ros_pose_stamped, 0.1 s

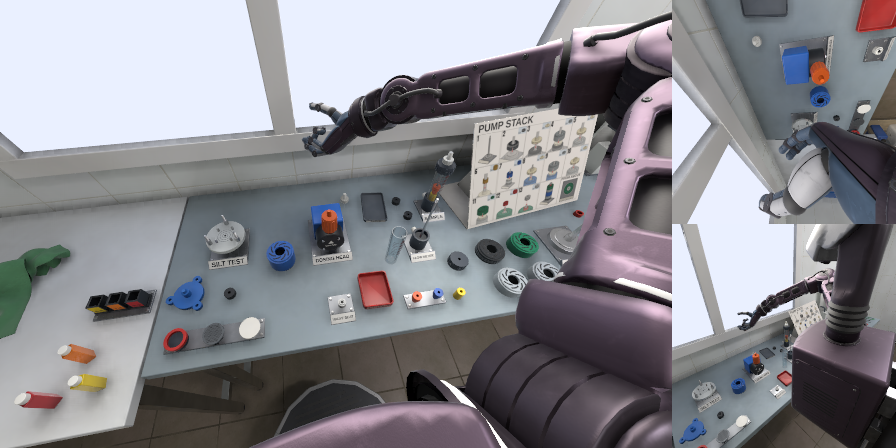R 585 -124 340, 82 58 2, -17 28 -95, 52, tips 13 7 105, 20 72 106, 5 72 105, -8 34 55, -18 32 50. Base. Head -18 52. Camera 122 -26 616, 59 -19 -79, -31 -95 0
pose: {position: {x: 0.5847, y: -0.1235, z: 0.3400}, orientation: {x: -0.559, y: 0.419, z: -0.221, w: 0.680}}
gripper: {position: 0.0525}
thumb: {thumb_x: 0.0129, thumb_y: 0.0066, thumb_z: 0.1045}
index: {index_x: 0.0196, index_y: 0.0717, index_z: 0.1056}
middle: {middle_x: 0.0052, middle_y: 0.0717, middle_z: 0.1049}
ring: {ring_x: -0.0082, ring_y: 0.0339, ring_z: 0.0554}
little: {little_x: -0.0182, little_y: 0.0323, little_z: 0.0495}
base: {forward: 0.0000, left: 0.0000, turn_left: 0.000}
head: {pan: -0.313, tilt: 0.907}

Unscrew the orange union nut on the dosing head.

pose: {position: {x: 0.5879, y: -0.1209, z: 0.3311}, orientation: {x: -0.466, y: 0.531, z: -0.211, w: 0.676}}
gripper: {position: 0.0527}
thumb: {thumb_x: 0.0130, thumb_y: 0.0064, thumb_z: 0.1045}
index: {index_x: 0.0196, index_y: 0.0716, index_z: 0.1056}
ring: {ring_x: -0.0080, ring_y: 0.0340, ring_z: 0.0559}
little: {little_x: -0.0181, little_y: 0.0323, little_z: 0.0495}
base: {forward: 0.0000, left: -0.0001, turn_left: 0.000}
head: {pan: -0.312, tilt: 0.906}
